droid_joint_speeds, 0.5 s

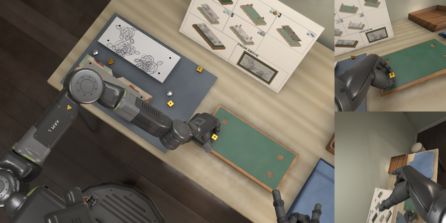R joints 39 101 18 129 -100 80 -25, 384 -374 524, 90 42 -15, 32 -85 -42, 72, tips 15 -12 123, 16 105 124, 6 44 75, -10 40 66, -21 39 60. L joints 96 4 -117 87 -136 46 -57, 518 -136 45, 0 -43 -90, -100 -3 1, 6, tips 16 -32 124, 16 -62 125, 7 -44 64, -10 -42 57, -21 -41 52. Torso joints 270. Base. Camera 165 -166 1498, 22 14 -97, 57 -82 1

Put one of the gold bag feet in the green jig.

[0.01, -0.01, 0.00, 0.00, 0.00, 0.01, -0.01, 0.25, 0.000, 0.000, 0.000, 0.000, 0.000, 0.000, 0.000, 0.000, 0.000, 0.000, 0.000, 0.000, 0.000, 0.000, 0.000, -0.08, 0.08, 0.03, 0.08, -0.29, -0.01, 0.19, 0.88, -0.001, 0.014, 0.000, 0.000, -0.010, 0.001, 0.000, 0.000, 0.000, 0.000, 0.000, 0.000, 0.000, 0.000, 0.000, 0.000, 0.000, 0.000, 0.000]
